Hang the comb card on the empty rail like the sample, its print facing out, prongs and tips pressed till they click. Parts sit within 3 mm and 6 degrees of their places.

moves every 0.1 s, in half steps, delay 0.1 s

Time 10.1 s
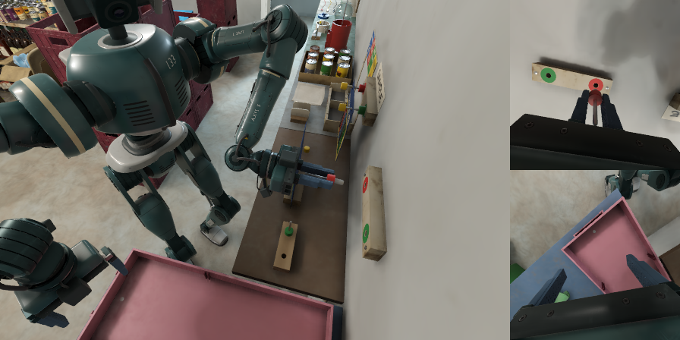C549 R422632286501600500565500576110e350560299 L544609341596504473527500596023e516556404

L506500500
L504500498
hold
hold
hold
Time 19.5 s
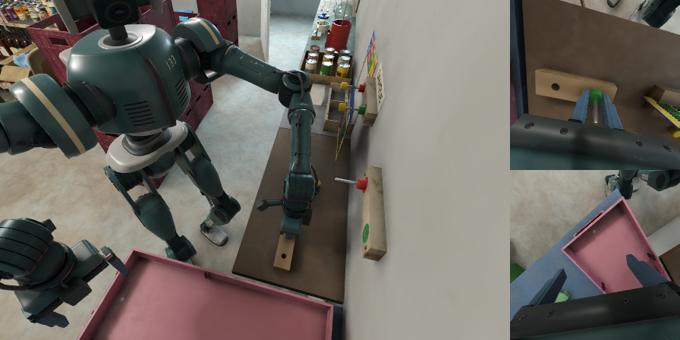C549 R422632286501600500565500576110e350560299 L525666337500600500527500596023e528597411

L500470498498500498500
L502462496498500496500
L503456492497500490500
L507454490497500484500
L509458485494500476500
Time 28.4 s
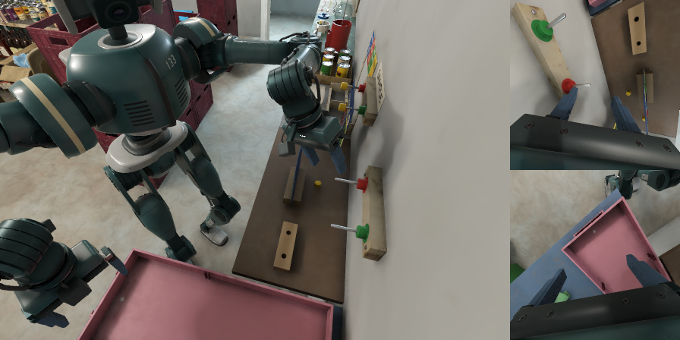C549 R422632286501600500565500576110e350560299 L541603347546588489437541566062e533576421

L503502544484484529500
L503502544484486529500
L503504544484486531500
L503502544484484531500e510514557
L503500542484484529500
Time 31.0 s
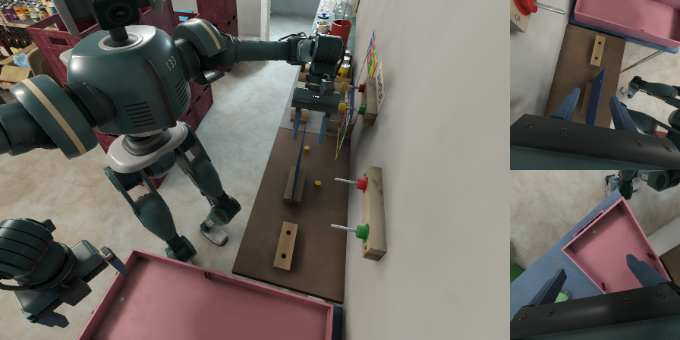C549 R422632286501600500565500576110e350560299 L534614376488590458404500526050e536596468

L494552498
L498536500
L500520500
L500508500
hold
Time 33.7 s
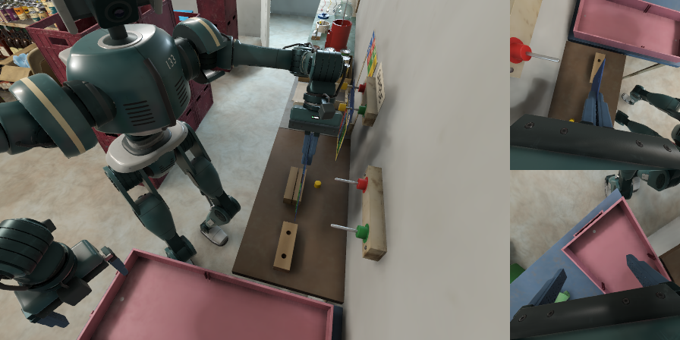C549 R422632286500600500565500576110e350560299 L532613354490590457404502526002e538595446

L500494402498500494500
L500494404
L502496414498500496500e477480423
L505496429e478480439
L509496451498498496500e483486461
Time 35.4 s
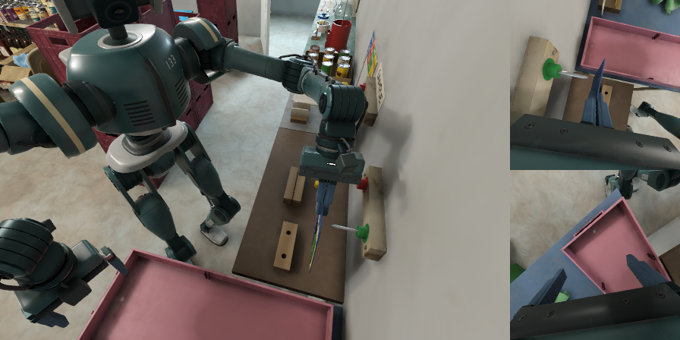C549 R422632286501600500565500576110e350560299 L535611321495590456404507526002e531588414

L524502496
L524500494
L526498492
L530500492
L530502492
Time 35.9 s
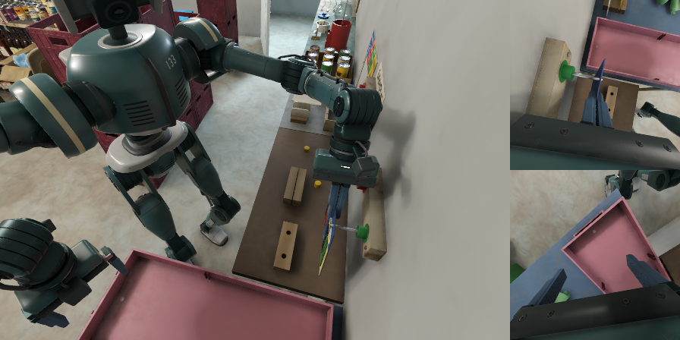C549 R422632286501600500565500576110e350560299 L541611319494590457404507526002e530587412

L526502492
L516502495
L510502497
L504502500
hold
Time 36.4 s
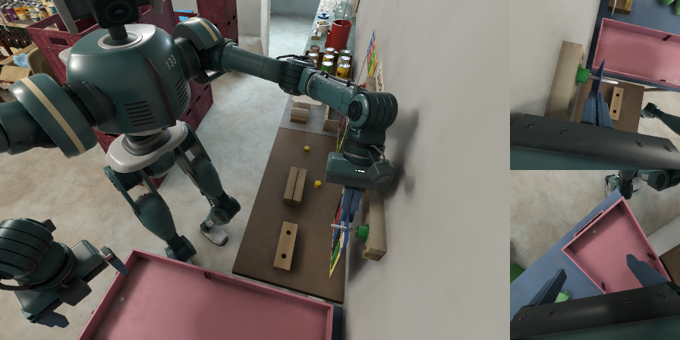C549 R422632286501600500565500576110e350560299 L547612318494590456404507526002e528586409

hold
L500500500500500500517
hold
hold
hold
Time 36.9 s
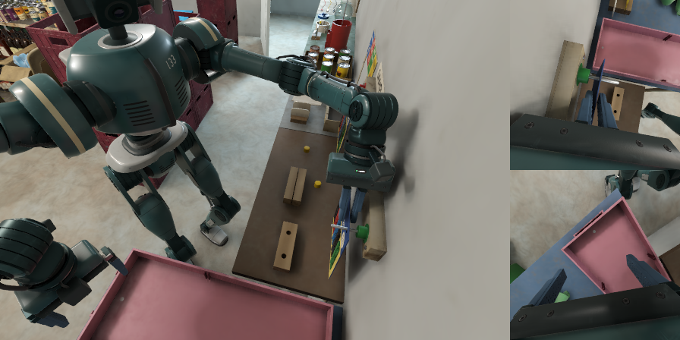C549 R422632286501600500565500576110e350560299 L547612318495590456404507526016e528586409

hold
hold
hold
hold
hold
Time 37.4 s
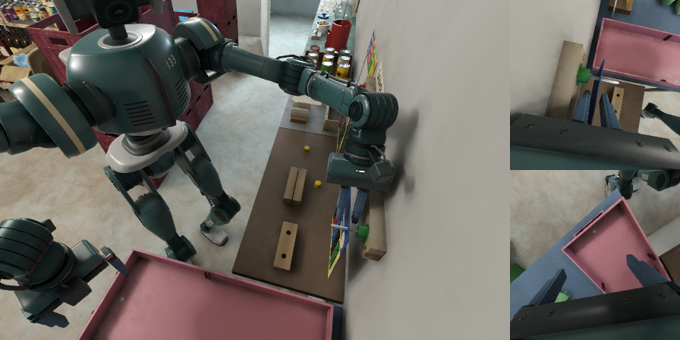C549 R422632286501600500565500576110e350560299 L547612318495590456404507526019e528586409

hold
hold
hold
hold
hold
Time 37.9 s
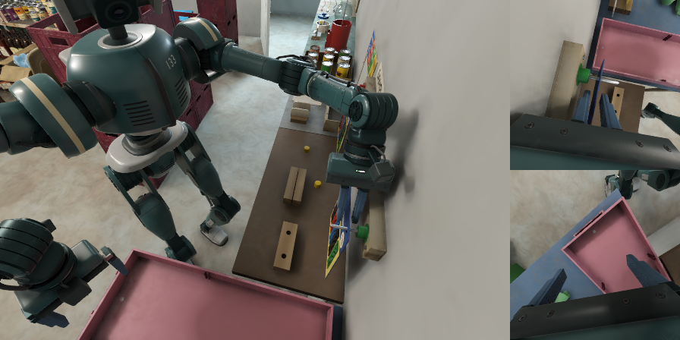C549 R422632286501600500565500576110e350560299 L547612318495590456404507526019e528586409

hold
hold
hold
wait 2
L500492500500500500504
L498480500
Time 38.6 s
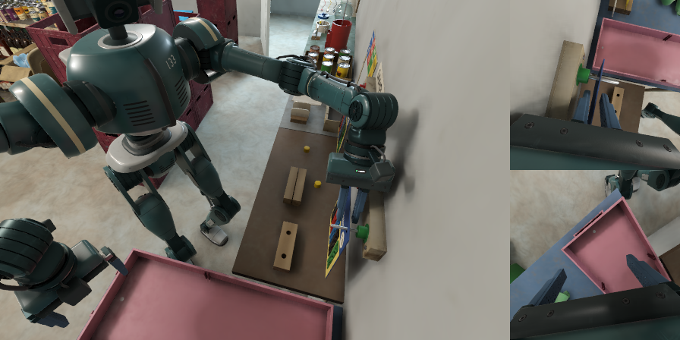C549 R422632286501600500565500576110e350560299 L547612318495590456404507526019e528586409

L496466504500502498500
L495458508502504498522
L491456523504510498500
L488462535504518496500
L485472551505524492500e521486539
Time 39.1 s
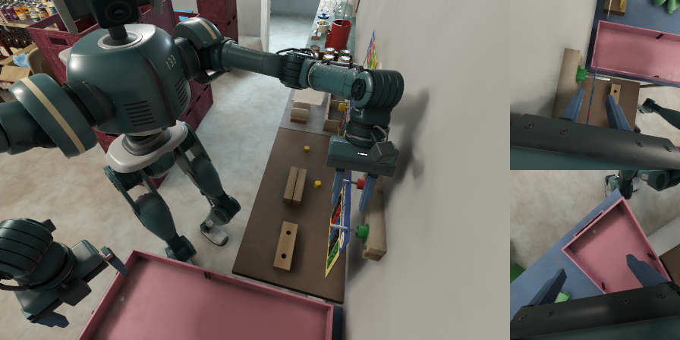C549 R422632286501600500565500576110e350560299 L545602321494591458405508532044e528582410

L480484563507530490500
L479490572509532489500
L481496573509534489500
L483504573509536489500
L487514573509536489500
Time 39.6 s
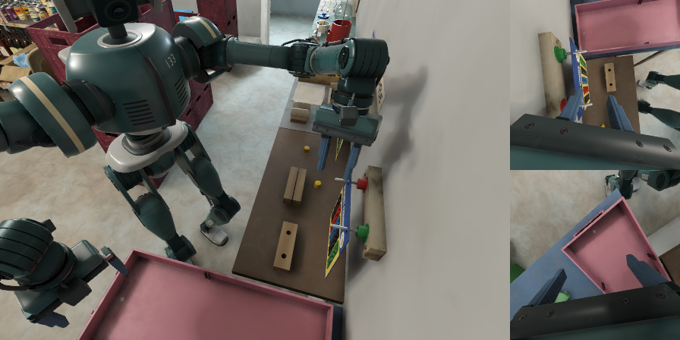C549 R422632286501600500565500576110e350559299 L541599339493594466420515558045e534581422

L495528572509534489500
L503544570509534491500
L510558567509536491500
L514566567509536489500
L516568567509534487500
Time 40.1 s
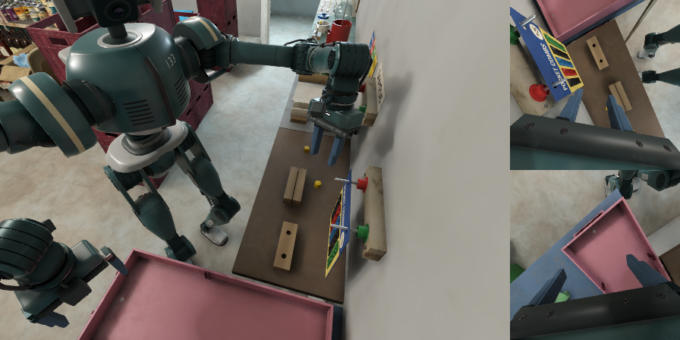C549 R422632286501600500565500576110e350559299 L541610358493597476444516582045e538587437

L516568565509534489500
L518568557509534489500
L517568551509534489500e499516544
L517568543509534489500
L518568535509534487500
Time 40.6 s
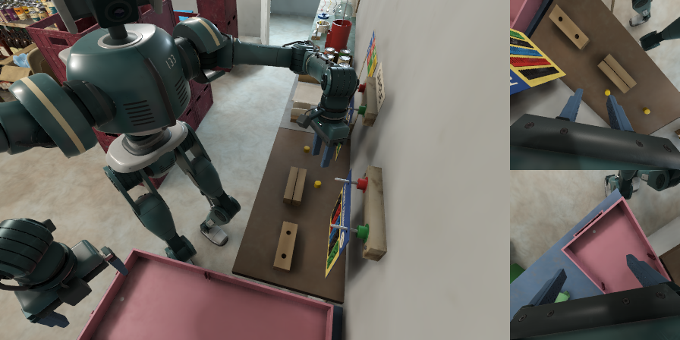C549 R422632286501600500565500576110e350560299 L546628373498599486475513596045e538594452

L518570529509534487500
L518570529509534489500
L518568529507534490500
L518568527507534490500
L518564523507530490500
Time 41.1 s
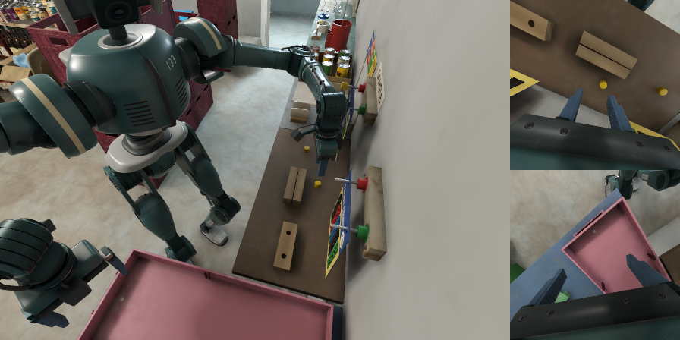C549 R422632286501600500565500576110e350560299 L551647381506600494508506599045e537600458

L515556519507524490500
L511542515503518492500
L507532510502512496500
L504520504
L502510502502502500500
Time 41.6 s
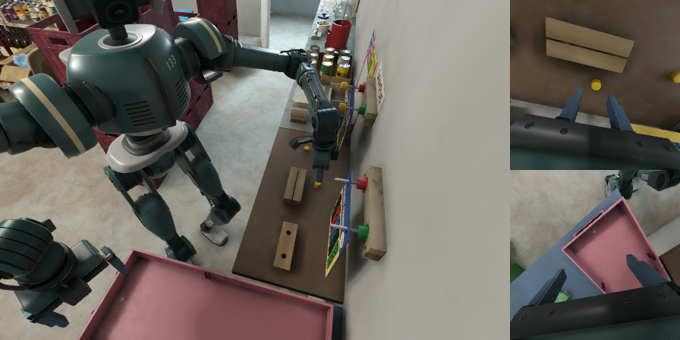C549 R422632286501600500565500576110e350560299 L554659385511599496526501597045e536604461

L500504500
hold
hold
hold
L500510500500500500492e500498502
L502520500
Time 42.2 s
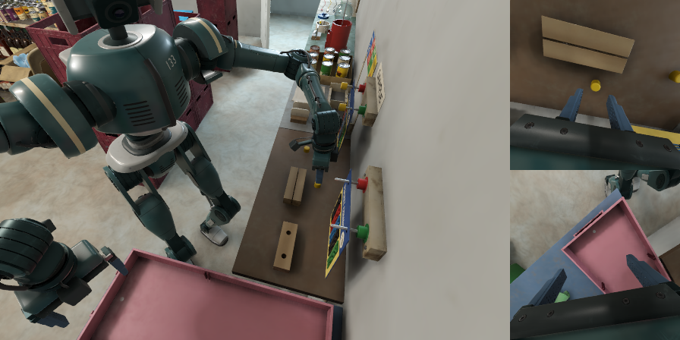C549 R422632286501600500565500576110e350560299 L554660385511599497527500596045e536604461

L502534498
L502544498
L502542498
L502534498
L502522498
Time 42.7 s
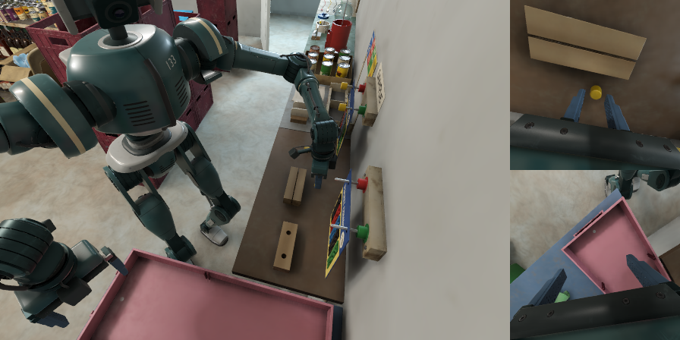C549 R422632286501600500565500576110e350560299 L555669385511599497527500596037e535607460

L502512500
L502506500
hold
hold
L500498500500500500464
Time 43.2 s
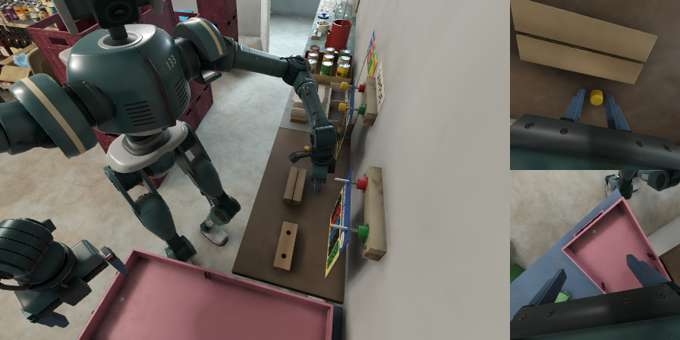C549 R422632286501600500565500576110e350560299 L555673385511599497527500596037e535609459

hold
hold
hold
hold
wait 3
L498492500
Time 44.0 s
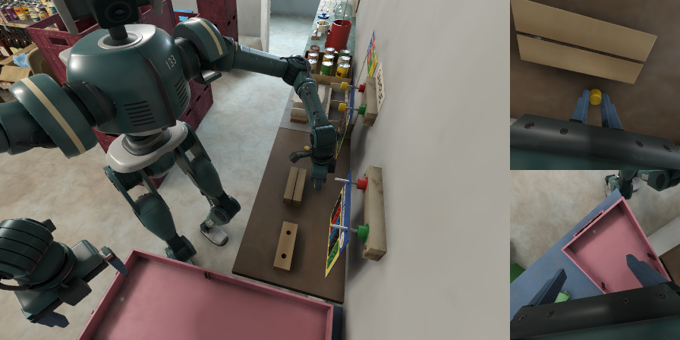C549 R422632286501600500565500576110e350560299 L555673385511599497527500596021e535609460

L496482498498500498500
L491468489498500494500
L485456479497500490500
L474444464497500484500e509478479
L467434450494500476500e510478465
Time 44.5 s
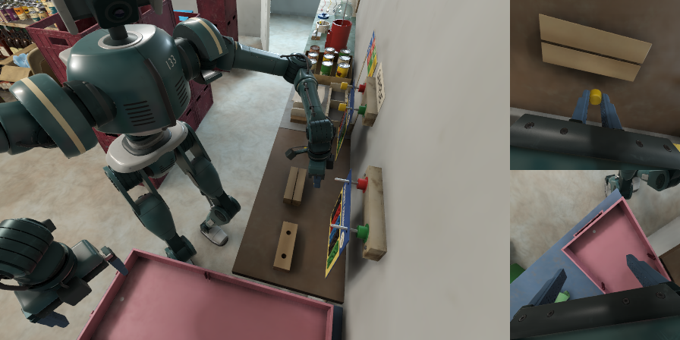C549 R422632286501600500565500576110e350560299 L552665382517598495527500596021e535607459

L462430438492500470500
L458430433492500468500
L457428429492500468500
L455428429492500468500
L455428429490500467500
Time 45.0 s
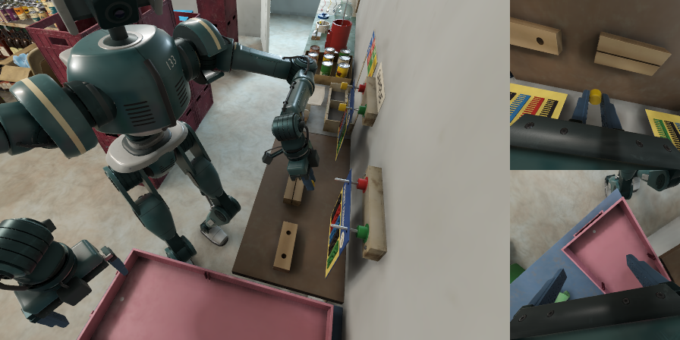C549 R422632286500600500565500576110e350560299 L541645364544589488526500596021e537602445

L455428431490500467500e488472413
L457428431492500466500e482466409
L457428431492500466500e476452407
L462434432492500466500e470436412
Re500500500 L468440438490502467500e467426424
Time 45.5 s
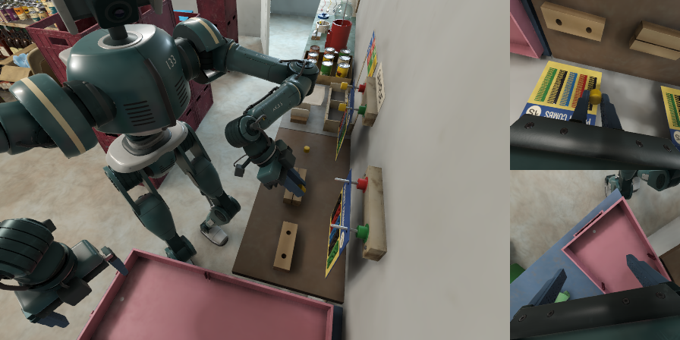C549 R422632286500600500565500576110e350560299 L529626345569570481526500597021e533594421

L478454445490502467500e466432438
L489466453490500467500e464450446
L497474456490500465500e465468452
L501480458490502463500
L501482460490502463500
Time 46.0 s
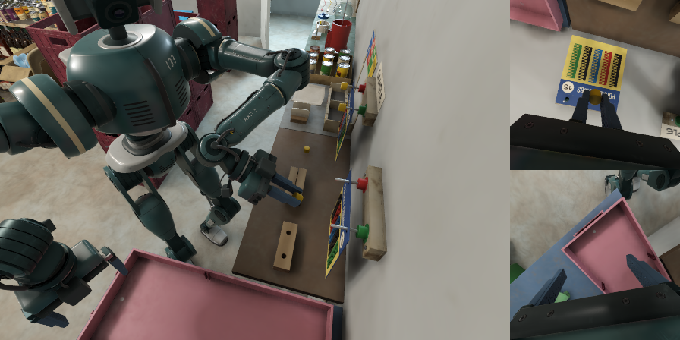C549 R422632286500600500565500576110e350560299 L525616333586545477526500597021e524579404

L502482462490500465500
L500482462492500464500
L500482462492500464500
L500484462490502465500
L502484466490502467500
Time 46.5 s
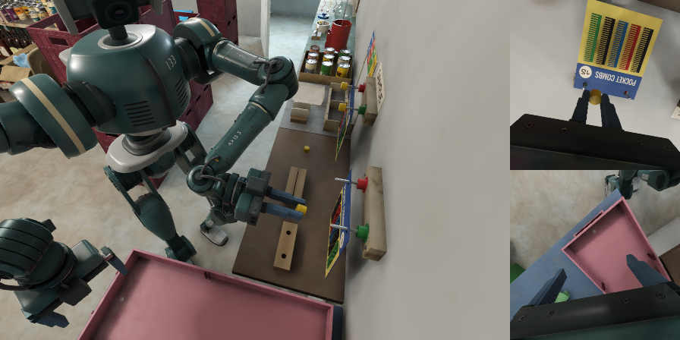C549 R422632286501600500565500576110e350560299 L525610321596508474526500597021e514579393

L504486472492500474500
L509490477495500482500
L511496485497502488500
L513498491
L510500495
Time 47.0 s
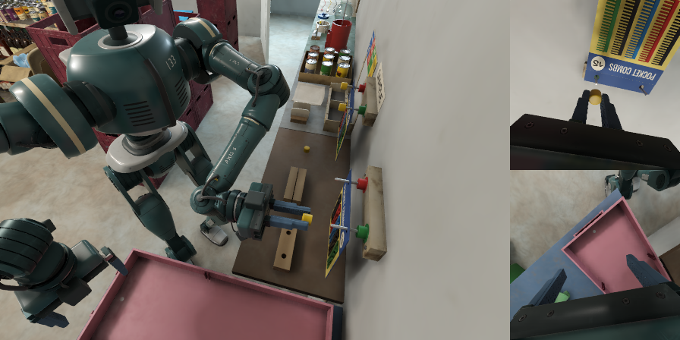C549 R422632286501600500565500576110e350560299 L527608315596488473527500596021e508582388

L508500497
hold
L502500500
hold
hold
L510500497500498500500
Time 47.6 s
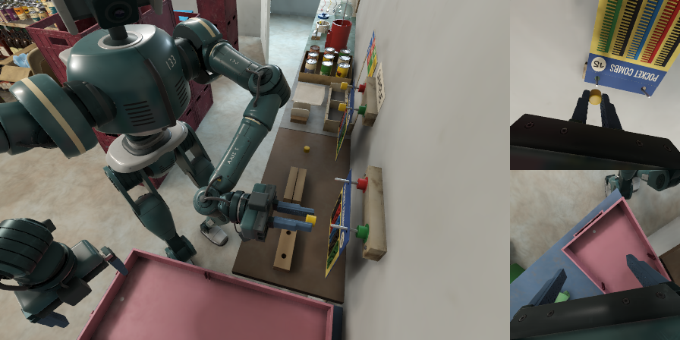C549 R422632286501600500565500576110e350560299 L529608314596488473527500596021e509582388

L520500497
L526502496
L532502494
L532500492
L528500494
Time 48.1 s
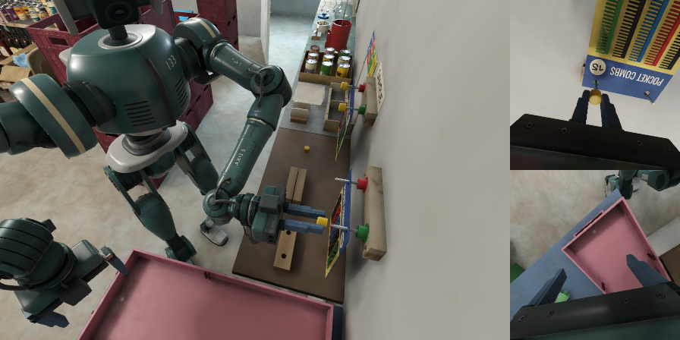C549 R422632286501600500565500576110e350560299 L535608313596488474526500597021e510583389

L526500494
L526500494
L522500495
L522500495
hold
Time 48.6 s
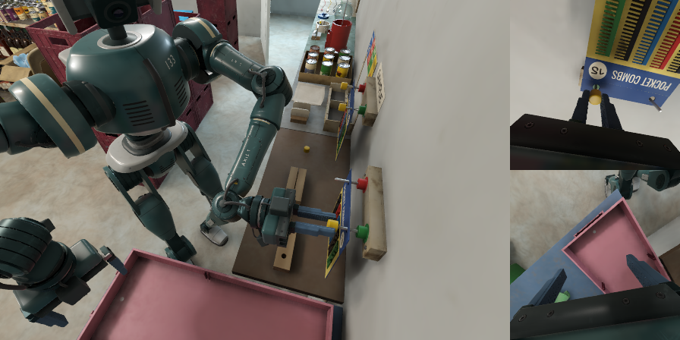C549 R422632286501600500565500576110e350560299 L539608312596488474526500597021e511583390

L522500497
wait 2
L510500499500498500500
L498500504e496492496
L496500504
hold
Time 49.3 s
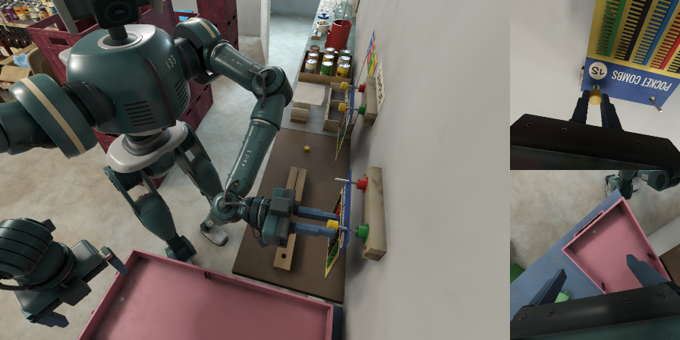C549 R422632286501600500565500576110e350560299 L539608312596488474526500597021e511583389

hold
L496498502500498500513
hold
hold
hold
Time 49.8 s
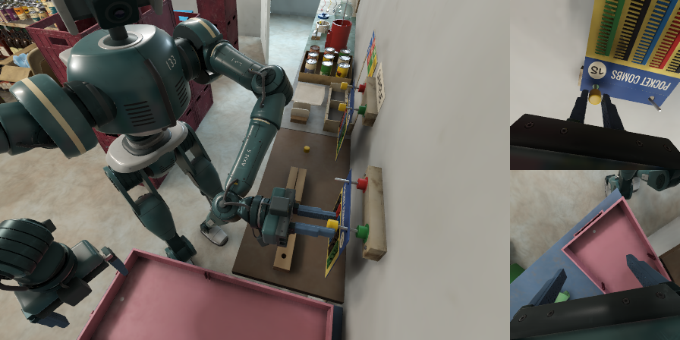C549 R422632286501600500565500576110e350560299 L539608312596488475525500597030e510583389

hold
hold
L492502503500500500510
L484504507500500502500
L475510516503500508500
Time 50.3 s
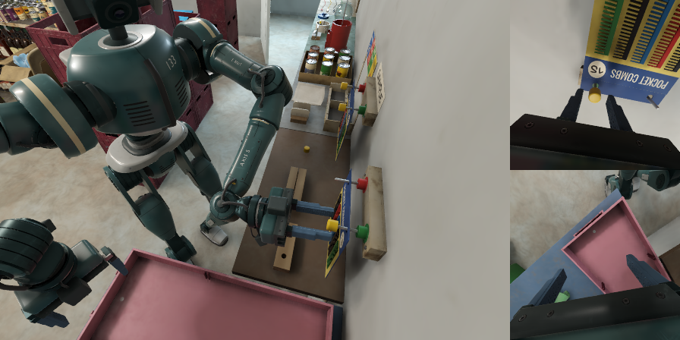C549 R422632286501600500565500576110e350560299 L538608312596488475525500597043e510583389

L469516524505500516500
L468524532505500522500
L469530540508500528500
L469536544508500534500e526498524
L471538546508500536500
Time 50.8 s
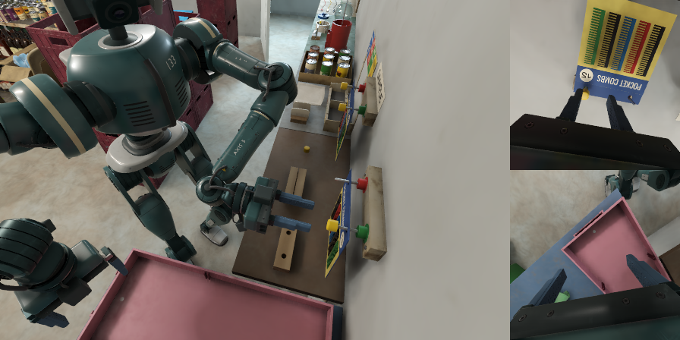C549 R422632286501600500565500576110e350560299 L529614321596508474526500597044e514583392

L471538548510498533500
L473540548510498535500
L479538553510500535500
Re498500500 L488536561508500534500e533496542
L503538570508498532500e538468554
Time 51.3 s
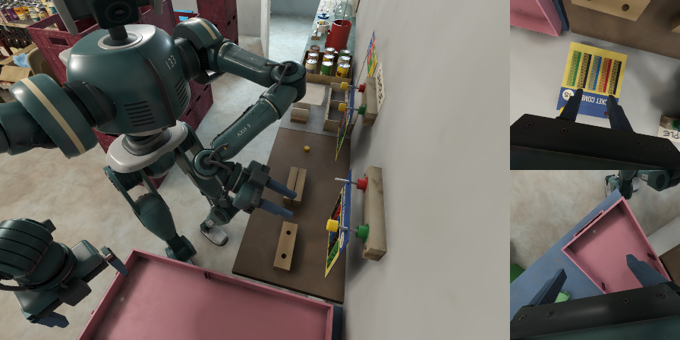C549 R422632286501600500565500576110e350560299 L522624334588541476526500596044e522585401

L515536579510498531500e540464566
L526536589510498533500e548484587
L530536592508498534500e551500607
L532536594508500532500e544508615
L532534594508500532500e534508622
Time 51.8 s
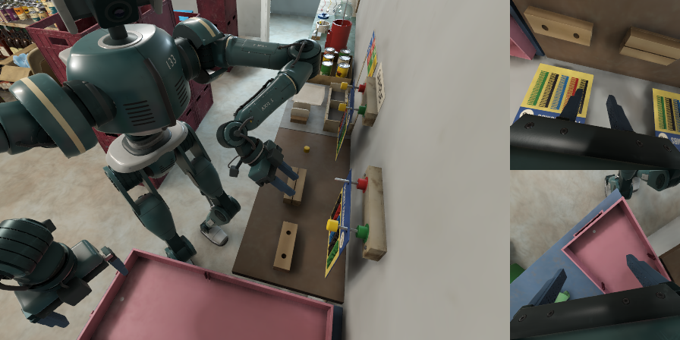C549 R422632286501600500565500576110e350560299 L528634357572567481526500597044e533581421

L532534596510500531500e522506621
L532534594510500531500e512518625
L532532594508498532500
L532534596508498532500
L532530594508500532500
